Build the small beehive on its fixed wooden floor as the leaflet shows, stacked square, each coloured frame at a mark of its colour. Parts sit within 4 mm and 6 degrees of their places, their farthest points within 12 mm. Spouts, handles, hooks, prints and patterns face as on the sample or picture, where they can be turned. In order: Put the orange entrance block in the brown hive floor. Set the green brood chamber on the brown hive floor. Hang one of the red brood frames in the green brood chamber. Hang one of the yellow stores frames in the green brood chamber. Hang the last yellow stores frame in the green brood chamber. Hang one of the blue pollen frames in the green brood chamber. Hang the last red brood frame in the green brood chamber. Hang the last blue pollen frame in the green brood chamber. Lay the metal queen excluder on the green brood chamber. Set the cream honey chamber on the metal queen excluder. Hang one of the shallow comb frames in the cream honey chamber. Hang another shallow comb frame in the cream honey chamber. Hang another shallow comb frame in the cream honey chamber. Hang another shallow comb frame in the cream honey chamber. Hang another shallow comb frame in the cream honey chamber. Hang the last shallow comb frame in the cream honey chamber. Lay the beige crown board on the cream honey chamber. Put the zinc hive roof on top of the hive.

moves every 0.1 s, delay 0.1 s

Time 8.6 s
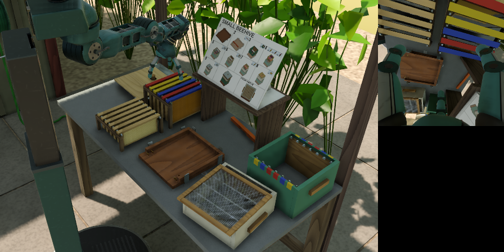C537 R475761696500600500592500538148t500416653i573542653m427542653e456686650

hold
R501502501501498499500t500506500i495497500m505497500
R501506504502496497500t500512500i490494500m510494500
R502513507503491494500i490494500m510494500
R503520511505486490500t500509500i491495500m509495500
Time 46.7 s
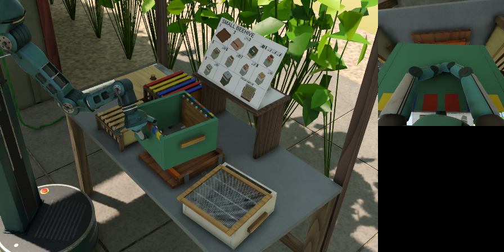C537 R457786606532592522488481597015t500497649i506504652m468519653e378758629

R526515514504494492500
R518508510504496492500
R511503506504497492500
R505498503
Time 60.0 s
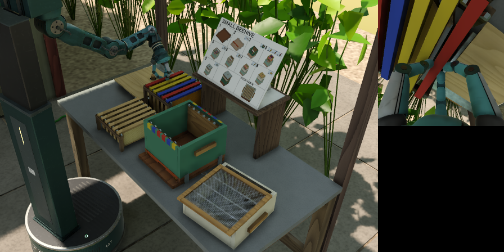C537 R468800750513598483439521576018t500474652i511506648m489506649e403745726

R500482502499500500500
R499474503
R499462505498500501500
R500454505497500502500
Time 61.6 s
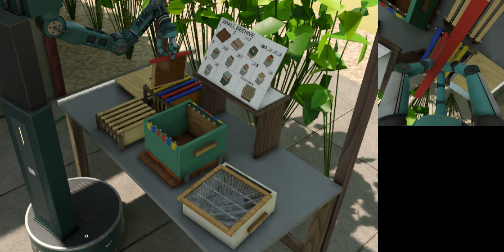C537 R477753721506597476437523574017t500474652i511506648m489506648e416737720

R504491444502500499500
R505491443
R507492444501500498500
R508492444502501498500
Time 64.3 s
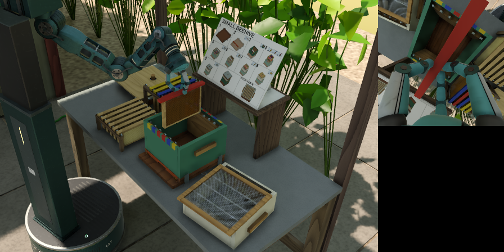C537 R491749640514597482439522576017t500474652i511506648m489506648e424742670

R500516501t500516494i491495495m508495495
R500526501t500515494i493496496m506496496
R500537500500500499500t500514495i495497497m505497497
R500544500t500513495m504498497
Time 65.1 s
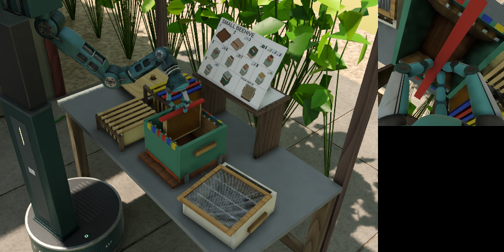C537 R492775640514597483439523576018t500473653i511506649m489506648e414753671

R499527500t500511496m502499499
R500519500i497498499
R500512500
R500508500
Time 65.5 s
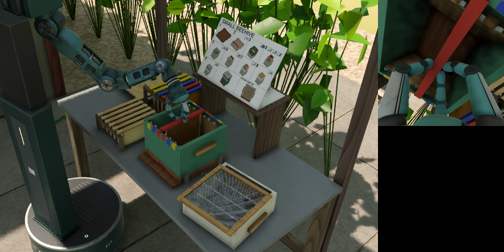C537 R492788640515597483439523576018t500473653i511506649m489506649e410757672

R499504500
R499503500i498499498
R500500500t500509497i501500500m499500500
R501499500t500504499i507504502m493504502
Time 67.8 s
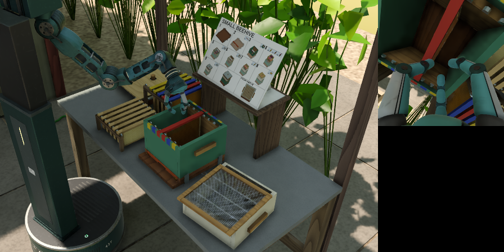C537 R489781652514597482439523576035t500474653i523513652m478513653e411757677

R489500554
R488502554
R488503554500501501500
R489504554
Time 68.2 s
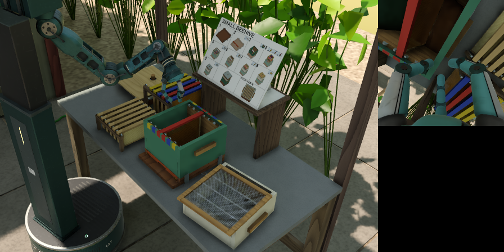C537 R485781674514597482440523577036t500474653i523513652m477513653e409758688

R489505554500501501500
R489506554499501502500
R489507554
R490507554
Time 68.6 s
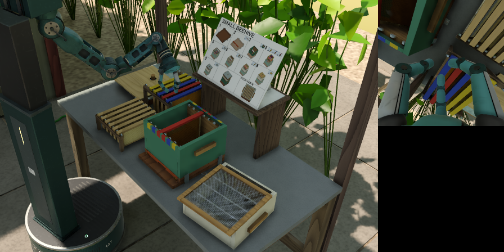C537 R481783697512597481441523577036t500474653i523513652m477513653e407757699

R490509553
R491509553
R491511553
R492512552501499500500
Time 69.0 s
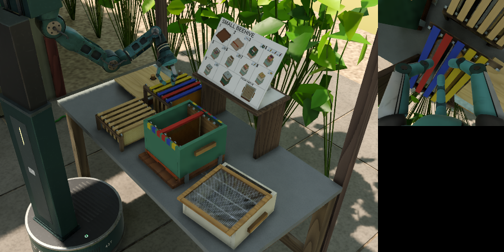C537 R477786719511597480441523577036t500474653i523513652m477513653e406753711

R494513546502499499500
R495511539502498499500
R497508527502498499500
R498505517
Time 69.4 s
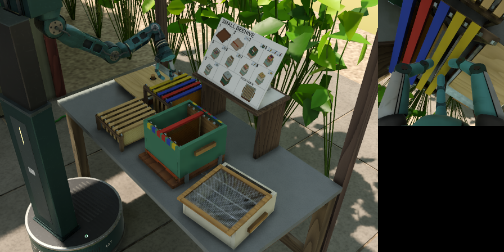C537 R474791738513597481440522577036t500474653i523513652m477513653e406747721

R499503507
hold
R500500500
hold
hold
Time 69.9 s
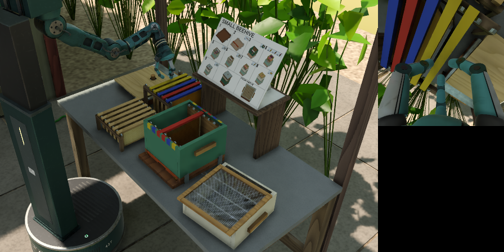C537 R474793743513598483439522576036t500474653i523513652m477513653e405745723

hold
R501500500
hold
R501499500
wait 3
R500503500t500499500m499500500
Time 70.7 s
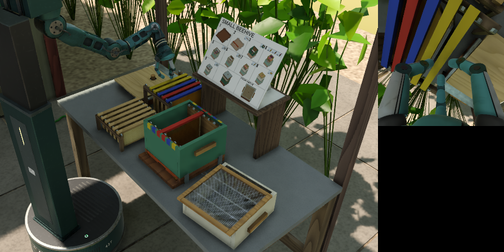C537 R474792743513598483439522576036t500474653i523513652m477513653e406745723

R500506500
R500510499
R500513499
R500514500
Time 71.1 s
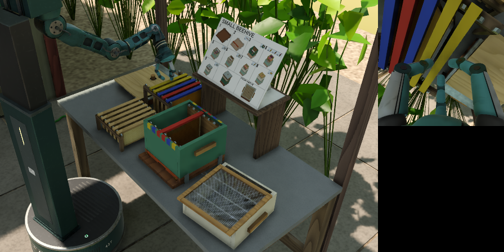C537 R474795743513598483439522576037t500473653i523513652m477513653e406745723

R500512501
R500508500
R500504500
hold
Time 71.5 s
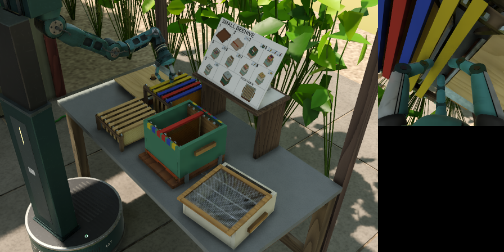C537 R474800743513598483439522576036t500474652i523513652m477513653e406745723

hold
Ri498499500m503498500
Ri496498500m505497500
hold
Ri496498500m504498499
Rt500502499i498499499m503498498
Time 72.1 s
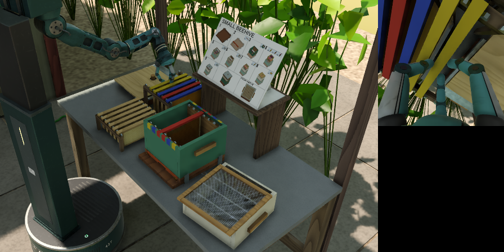C537 R474800743514598483439522576031t500474652i520512652m481511653e406745723

Rt500510496i489493494m512493493
Rt500518493i480488488m521488488
Rt500521490i477487485m524486485
Ri480489487m521488486
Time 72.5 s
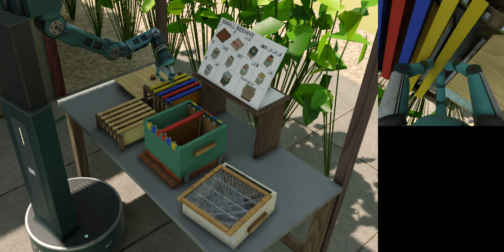C537 R474800743513598483439522576020t500475652i513508649m487507650e406745723

Rt500522490m519489487
Ri483490488
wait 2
R500496500
R500491500
R499481501500500499500
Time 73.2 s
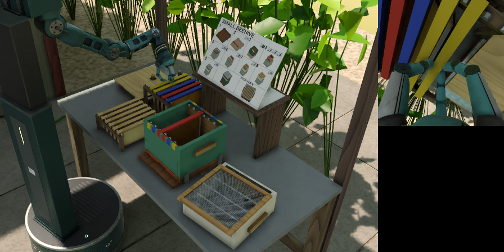C537 R474800743513598483439522576018t500474652i512507649m489507649e405745723

R498471503499500498500
R495459505498500498500
R494451507497500498500
R493446508496500497500
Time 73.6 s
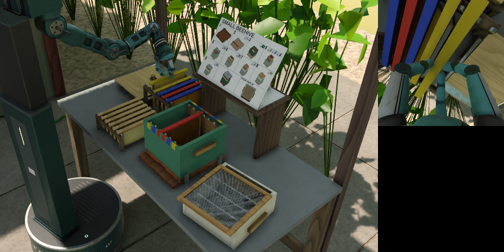C537 R473790744515597482439524576018t500474652i511507649m489506649e405745724

R492446508496500497500
R493448502497500497500
R495454493497500498500
R499464477498501500500
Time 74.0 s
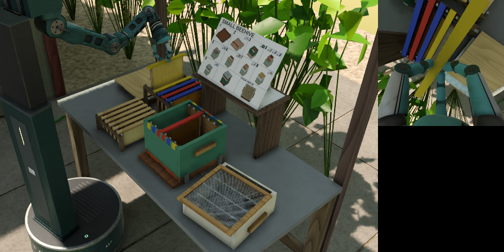C537 R471769746519596477440529575018t500474652i511507649m489506649e405741729

R503474464500501501500
R506482452501501501500
R508486446501500501500
R508487443501500502500
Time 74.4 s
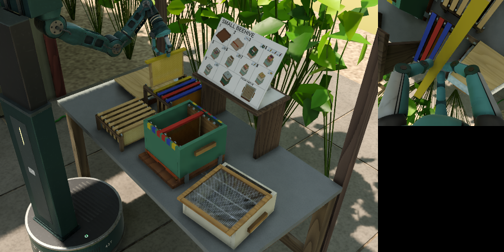C537 R471757733518596477441529575018t500474652i511506649m489506649e408742724

R507487443501500502500
R506487443502500501500
R506488444501500501500
R506488443501500501500
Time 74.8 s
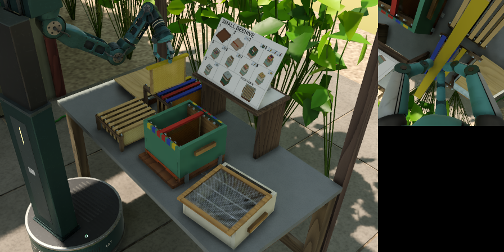C537 R474753710515597480440526576018t500474652i511506649m489506649e413746711

R506489443501500501500
R507489443
R507491444501500500500
R507494443
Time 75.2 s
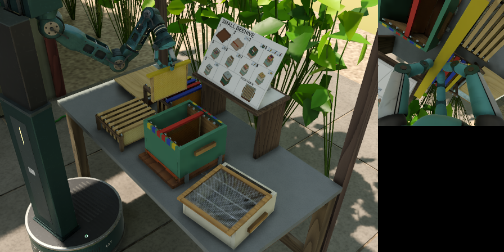C537 R477749686514597482440523576018t500474652i511506649m489506649e417747698

R506498445500500500500
R505501450
R504502458
R502502470
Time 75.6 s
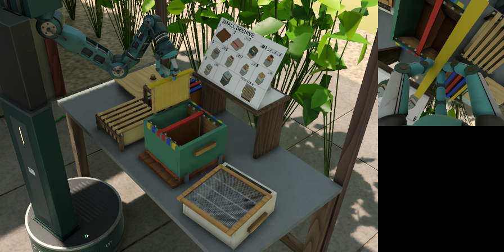C537 R480748664513598483439522576018t500474652i511506649m489506649e420748684

R501500481
R500499492
hold
hold
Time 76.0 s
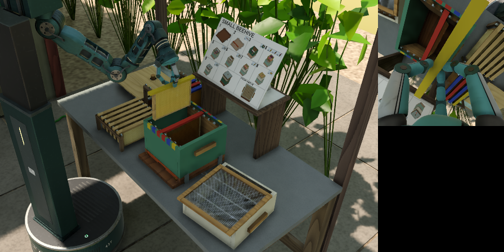C537 R480750654514598483439522576017t500474652i511506649m489506649e420748678

hold
hold
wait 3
R498501501499499499500t500519492i488493492m513493492
R499506500t500516494i492495495m510494494
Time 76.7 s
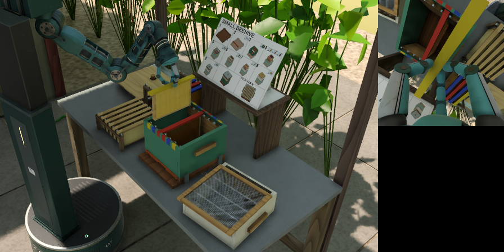C537 R480750654514597482439522576017t500474652i511506649m489506649e420748678

R499517500t500514495i494497497m507496496
R499527500499500499500t500512496i496498498m505497497
R499538500t500511496i498499498m504498498
R500545501t500511496i499499499m503498498
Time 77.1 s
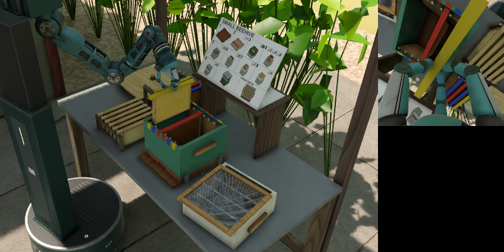C537 R480757654515597481439524576018t500473653i511506649m489506649e415753679

R499547501500500499500t500510496m502499499
R499545500i499500500
R499537500m501499499
R499529500t500509497i500500499
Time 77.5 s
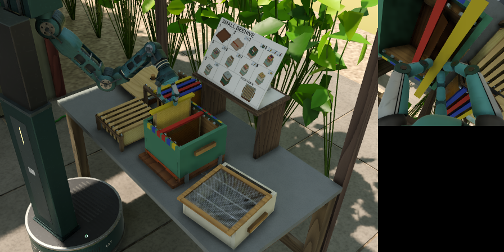C537 R481776655516597481439524575019t500473653i512507649m489506649e406761679

R500520500
R499513500
R500506500
R500503500i499500500m501499499
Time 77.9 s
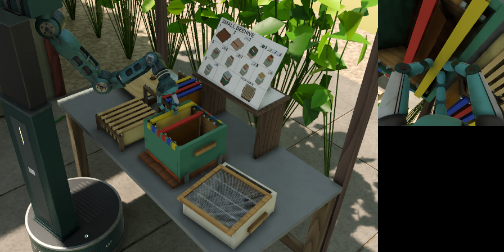C537 R481787654516597481439525576020t500473653i513507649m488507649e401764679

R500498499t500507498i501501501m499501501
R499492499t500504499i506503502m494503502
R499489500t500502500i508505503m491505503
R499488500i507504502m492505502
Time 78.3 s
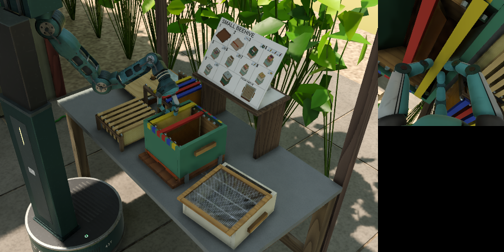C537 R481787654516597481439525575023t500473653i515509651m486508651e402764679

R499494500
R500498500
Rm499500500
hold
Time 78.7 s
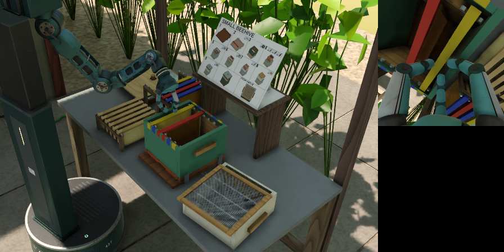C537 R481783654516597481439525575033t500475653i521512652m478512653e403763679

hold
hold
hold
hold
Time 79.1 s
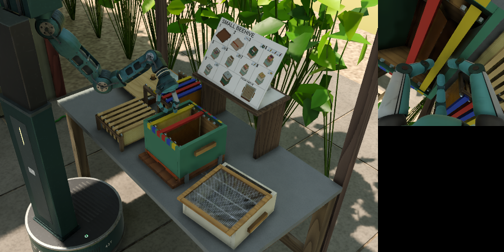C537 R481784654516597481439525575033t500475653i522512652m478512653e403763679

R500499505
R499497512t500498500i502501500m498501500
R499495524500500501500
R499496535
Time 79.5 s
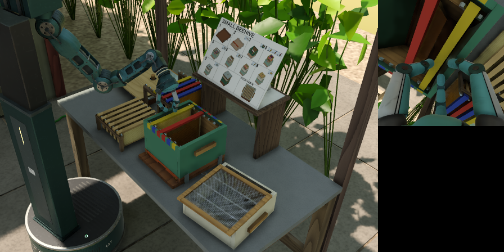C537 R481783656516597481439525576034t500475653i522513653m478513653e403763680

R498499546
R498502554500501502500
R498503558
R499505559500501502500
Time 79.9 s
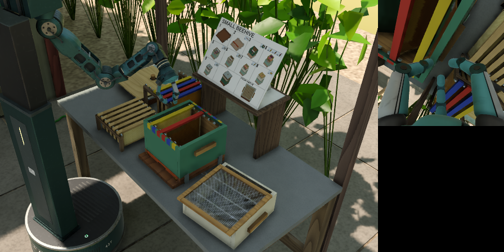C537 R480783674514597481439524576037t500473653i523514653m477513653e404762688

R499508558
R499508558
R499509557
R499509557501501500500
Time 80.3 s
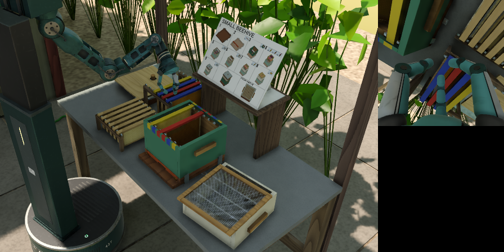C537 R480785698512597480440523576037t500473653i523514653m477514653e405758699

R499510557
R499510556501500500500
R499509550502499499500
R499508543
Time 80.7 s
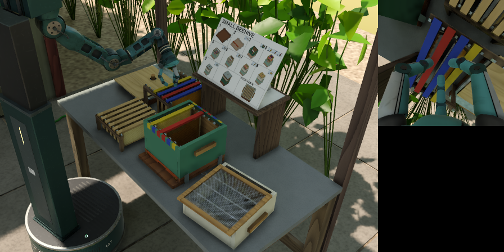C537 R480789721512597481440523577037t500473653i523514653m477514653e407751712

R499507530502499500500
R499504519
R499502508501499500500
R500500503
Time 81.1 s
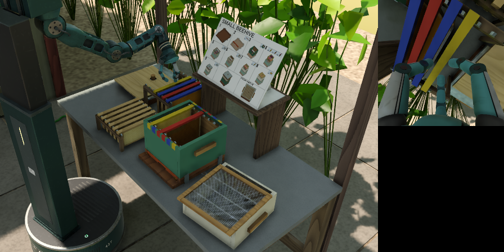C537 R479792735513598483439522577037t500473653i523514653m477514653e408746719

hold
hold
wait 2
R501501500
hold
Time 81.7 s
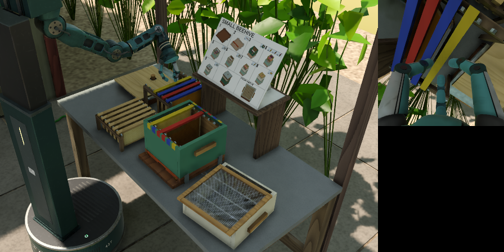C537 R479792736513598483439522576037t500473653i523514653m477514653e408745719

R501500500
hold
hold
R500503500
R500506500
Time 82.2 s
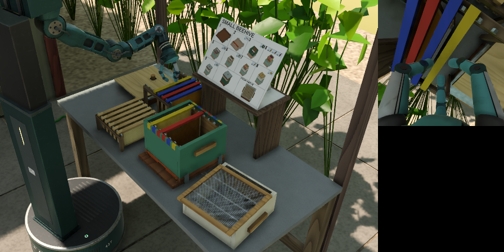C537 R480793736513598483439522576037t500473653i523514653m477514653e409745719

R500510500
R500513500
R500513500
R499512500
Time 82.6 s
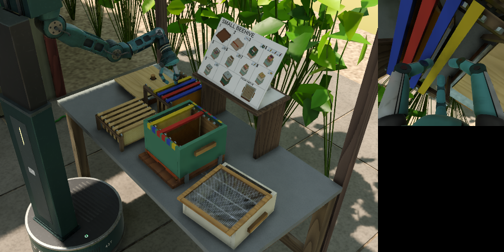C537 R480797736513598483439522576037t500473653i523514653m477514653e408745719

R500508500
R500505500
hold
Rt500499500
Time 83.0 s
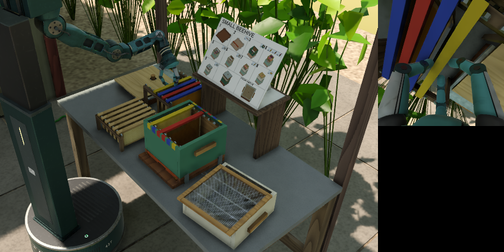C537 R480800736514598483439522576037t500474653i523514653m477514653e408745719

Rt500500499i497499500m503498500
Rt500501500i496497500m505497500
Rt500499500
Ri495497500m504498500
Rt500504499i494496497m507496497
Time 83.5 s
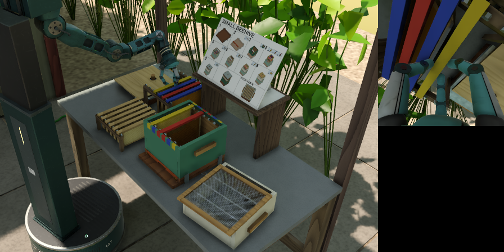C537 R480800736513598483439522576031t500474652i520512653m480511653e408745719

Rt500513495i484491491m516491491
Rt500521491i477487485m524486484
Rt500521490i479488486
Rt500523490i481489488m519489488
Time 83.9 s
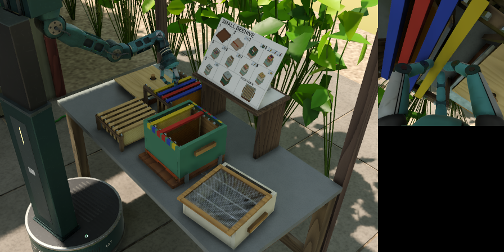C537 R480800736513598483439521576019t500474652i512507649m488507649e408745719

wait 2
R500496499
R500491500
R499482501
R499473502
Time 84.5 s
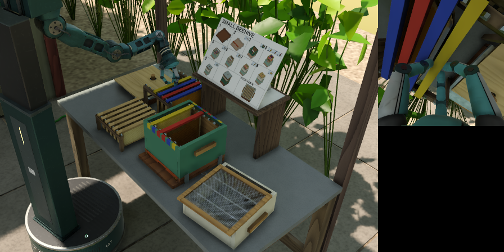C537 R479800736513598483439521576017t500474653i511506649m489506649e408746719

R497461502499500499500
R497453503
R497447504
R497446502
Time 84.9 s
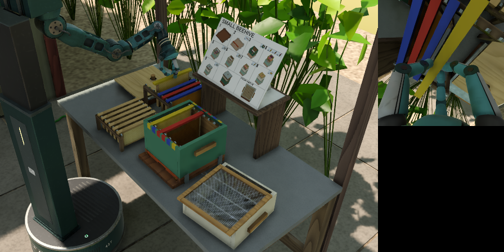C537 R479785737514597483439522576017t500474653i510506649m490506649e408744720

R498447497
R498453489
R498462478500499500500
R498470466
